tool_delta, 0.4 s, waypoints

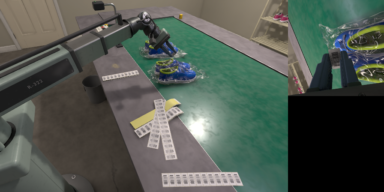R 152 391 771, 72 68 -14, -69 72 -4, 19. Camera 1339, 0 67 74, 100 -1 0

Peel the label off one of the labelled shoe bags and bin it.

R483618387465488486494
